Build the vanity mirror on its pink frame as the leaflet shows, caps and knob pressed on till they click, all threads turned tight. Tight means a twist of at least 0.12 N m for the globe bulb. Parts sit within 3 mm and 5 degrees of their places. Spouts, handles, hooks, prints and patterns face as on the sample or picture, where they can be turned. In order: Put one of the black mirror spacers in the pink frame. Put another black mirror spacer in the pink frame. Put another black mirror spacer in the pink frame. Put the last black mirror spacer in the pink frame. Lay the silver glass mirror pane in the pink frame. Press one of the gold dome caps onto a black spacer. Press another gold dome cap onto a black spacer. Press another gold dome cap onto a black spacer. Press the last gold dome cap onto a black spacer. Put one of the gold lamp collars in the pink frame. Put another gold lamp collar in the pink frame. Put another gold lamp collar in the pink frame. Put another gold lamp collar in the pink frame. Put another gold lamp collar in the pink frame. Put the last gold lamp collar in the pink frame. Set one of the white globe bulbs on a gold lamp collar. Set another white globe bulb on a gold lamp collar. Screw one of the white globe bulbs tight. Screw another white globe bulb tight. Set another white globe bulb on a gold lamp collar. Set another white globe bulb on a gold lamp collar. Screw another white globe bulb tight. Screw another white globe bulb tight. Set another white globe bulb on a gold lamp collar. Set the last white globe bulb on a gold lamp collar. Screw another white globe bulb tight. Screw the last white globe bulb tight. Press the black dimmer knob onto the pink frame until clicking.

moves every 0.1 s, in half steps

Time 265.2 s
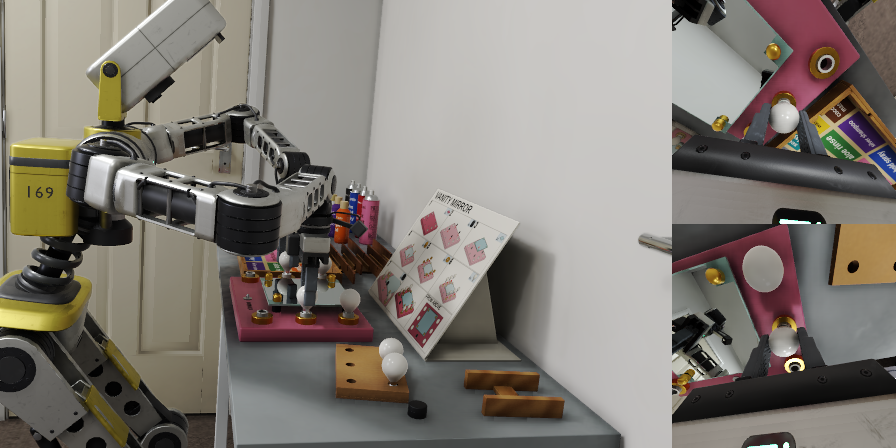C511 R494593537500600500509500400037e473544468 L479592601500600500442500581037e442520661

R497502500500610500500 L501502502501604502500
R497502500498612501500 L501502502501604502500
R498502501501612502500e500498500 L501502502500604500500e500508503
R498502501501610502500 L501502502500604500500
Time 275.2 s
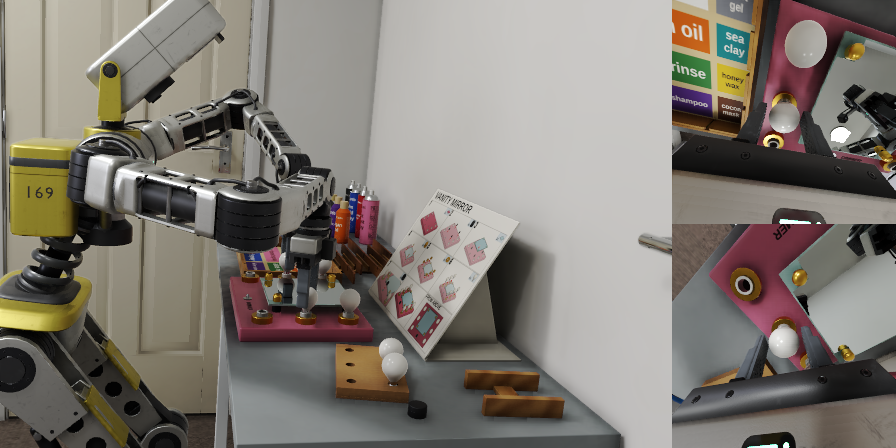C511 R493593537500600500511500599048e473543468 L479593602499600500533500406048e442510656

R500500500501388502500 L500500500500394500500
R500500500501388502500 L500500500502394499500
R500500500500390500500 L500500500500396500500
R500500500500392500500e501490502 L500500500500414500500
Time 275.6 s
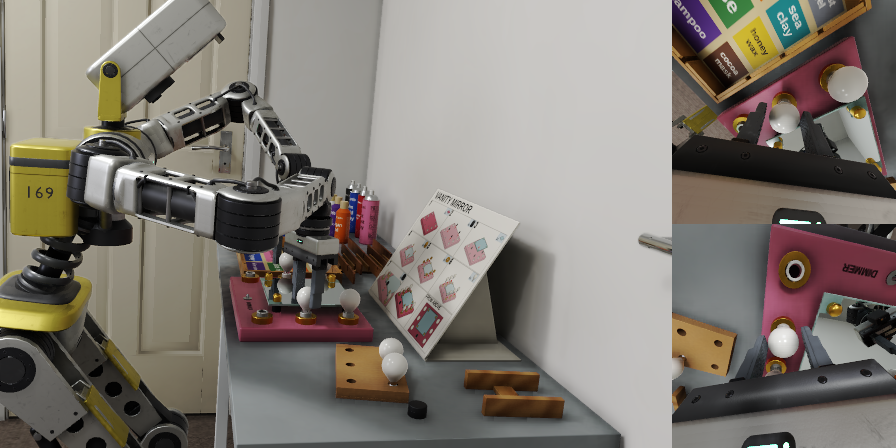C511 R493593537500600500442500582048e473543468 L479593602500600500585500448048e441506654

R500500500500400500500 L500500500500438500500
R502500499500438500500 L500500500500468500500
R500500500500478500500
R500500500
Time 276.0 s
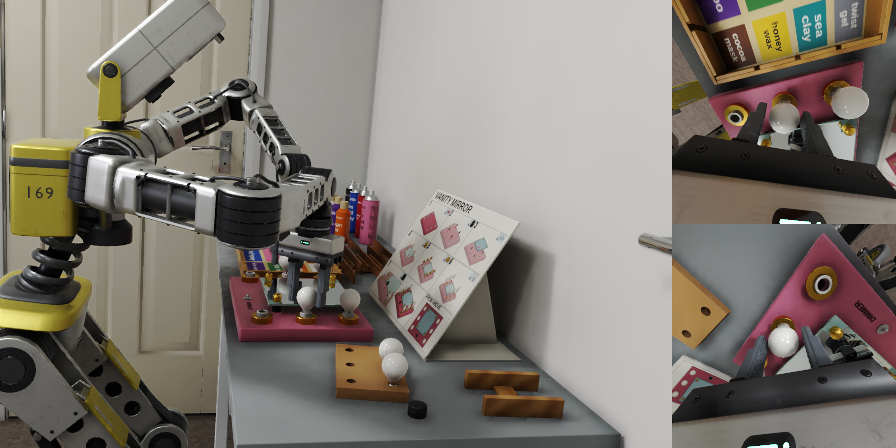C511 R493593537500600500411500546048e473542468 L479593602500600500597500475048e441505653

L500500500500500500500
hold
R500500500500504500488 L500500500500506500488
R500500500500520500500 L500500500500536500500
R500500500500540500500 L500500500500568500500
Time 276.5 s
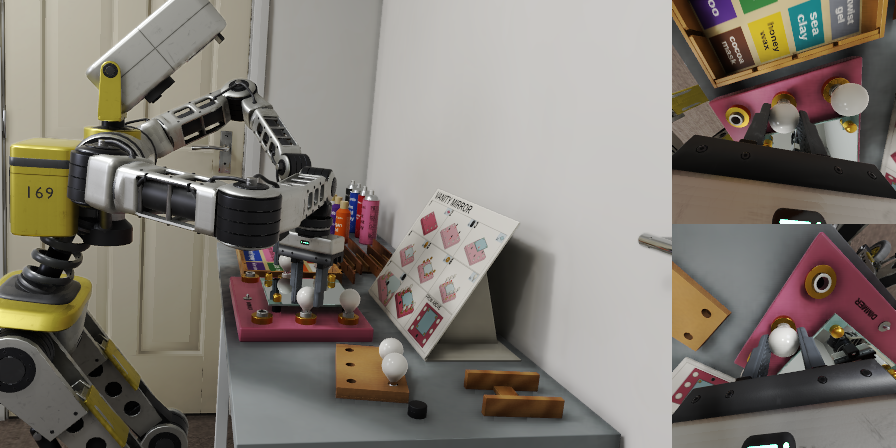C511 R493593537500600500414500551037e473542468 L480593602500600500593500464037e441505653

R498500501500564500497 L500500500500592500497e502514509
R498500501500582500500 L500500500500604500500
R498500501500590500500 L500500500500610500500
R498500501500592500496 L500500500500612500496
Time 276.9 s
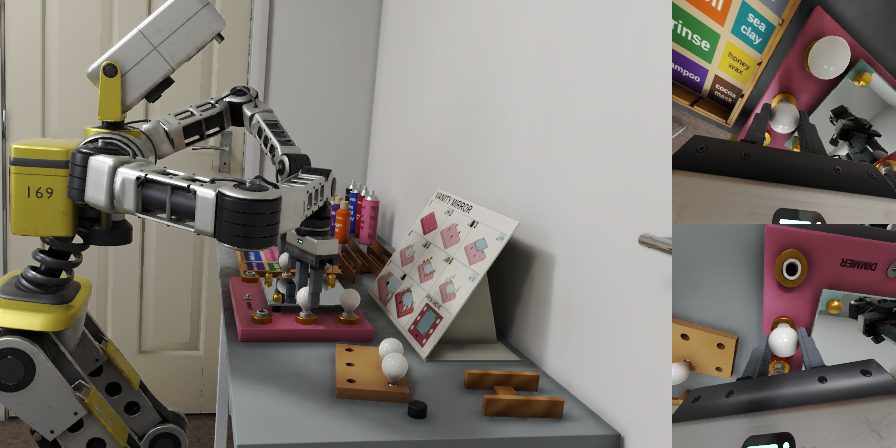C511 R493593537500600500447500585037e473543468 L480593602500600500554500416036e442509656

R500500500500594500508 L500500500500612500508e500516510
R500500500500594500500 L500500500498610501500
R498500501500592500500 L498500501498610501500
R498500501500592500500 L498500501500610500500
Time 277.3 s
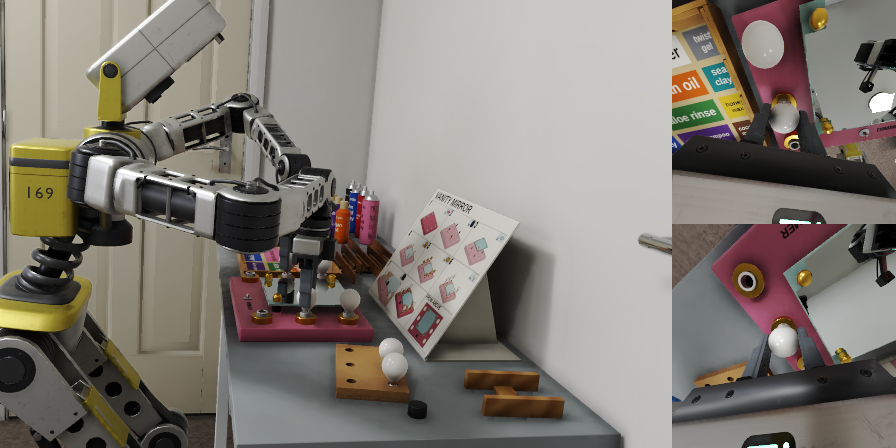C511 R493594537500600500514500599037e473543468 L480593602500600500474500403037e442513658

R498500501500592500500 L498500501500612500500e501512507
R500500500500592500500 L500500500498612501500
R500500500500594500500 L500500500498612501500
R500500500498594501500e501498502 L500500500498610501500
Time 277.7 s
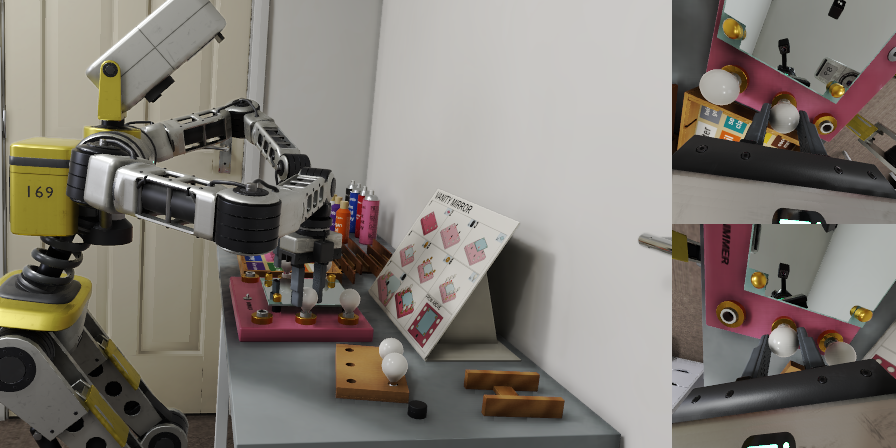C511 R493594537500600500574500568037e473544468 L480593602500600500411500454037e442517659

R498500501500592500500 L498500501498610501500
R498500501500592500500 L498500501498612501500e500508503
R498500501498594501500 L498500501501612502500
R498500501500594500500 L500500500501610502500
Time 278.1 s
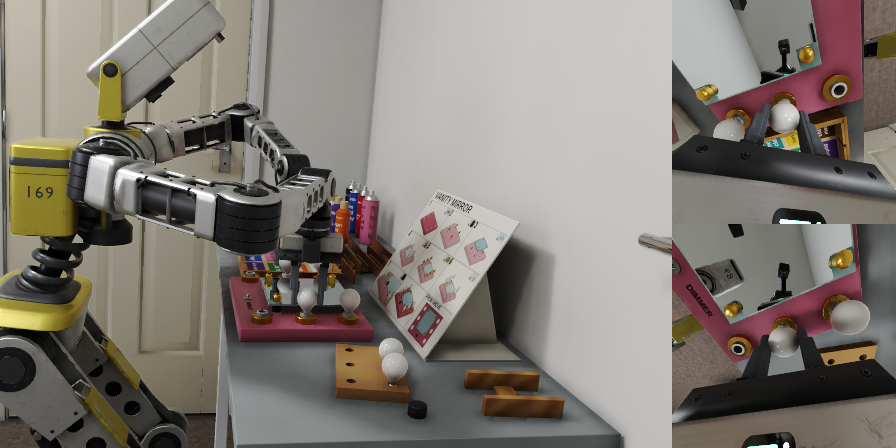C511 R493594537500600500600500505037e473544468 L480593602500600500406500535037e442519660

R498500501500592500500 L500500500500610503500
R498500501501592502500e500498500 L500500500500612503500e501510502
R498500501501592502500 L500500500500612500500
R498500501500592500500 L500500500500612500500
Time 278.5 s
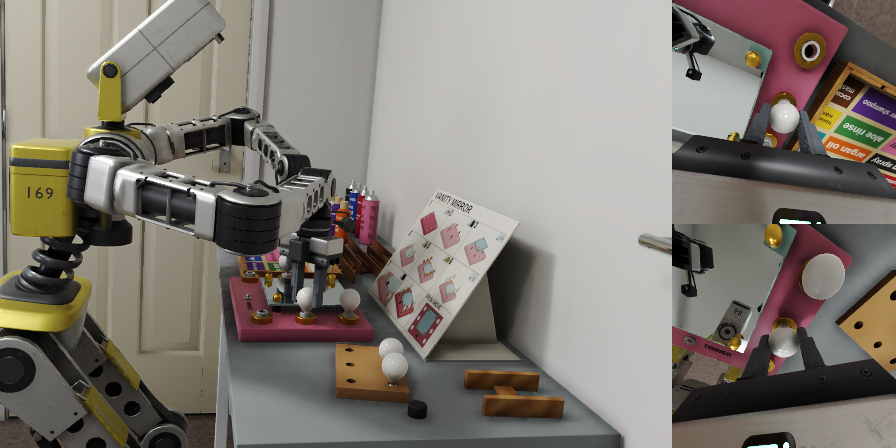C511 R493594537500600500574500433037e473544468 L479594602500600500472500596037e442522661

R498500501500594500500 L500500500500612500500e501506502
R498500501501590502500 L500500500500608500500
R498500501500574500500 L500500500500598500500
R498500501500554500500 L500500500500584500500
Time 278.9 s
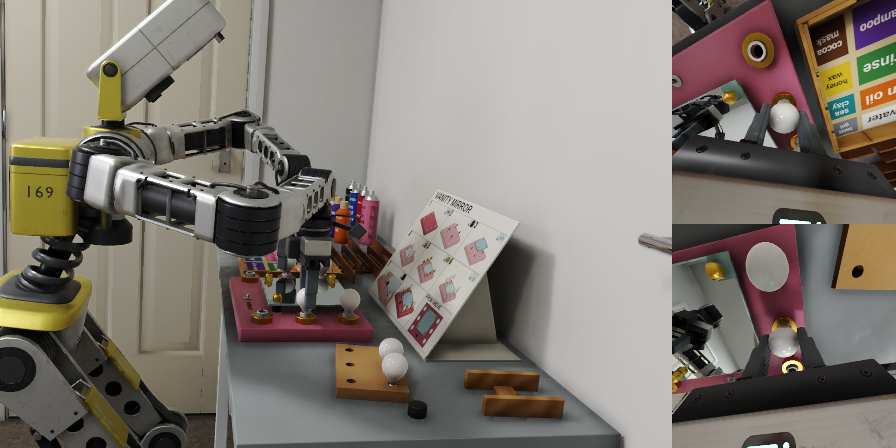C511 R493594537500600500520500402037e473545468 L479594602500600500549500587037e443524662

R498500501501528502500 L500500500500550500500
L500500500500518500500
hold
R498500501500500500500
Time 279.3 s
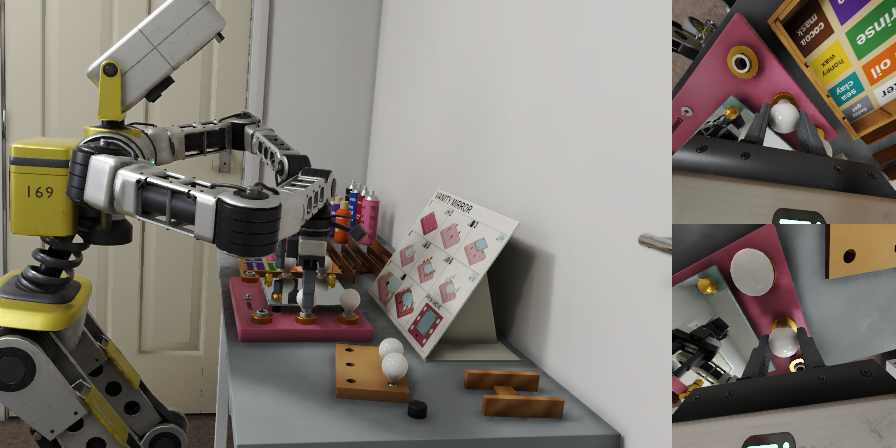C511 R493594537500600500507500400037e473545468 L479594602500600500567500574037e443525662

hold
hold
L500500500500460500511
L500500500500420500500e499490498
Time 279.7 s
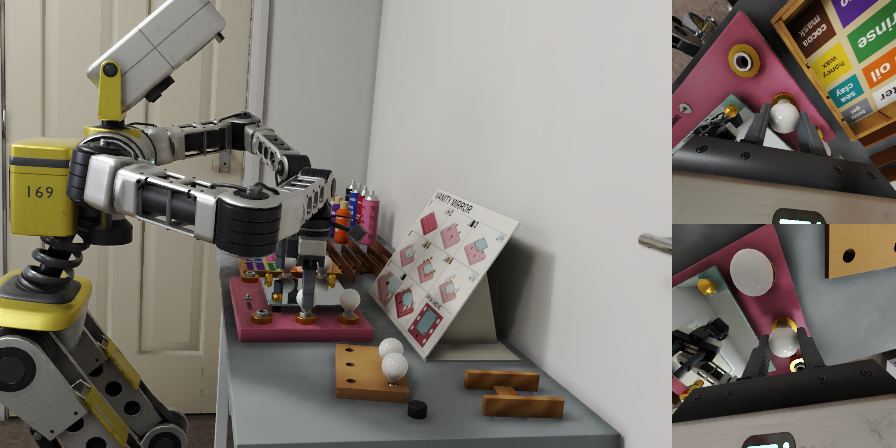C511 R493594537500600500506500400037e473545468 L479594602500600500558500581037e443525662

L500500500500400500500
L500500500500394500500
L498500501500390500500e501488494
L498500501500388500500
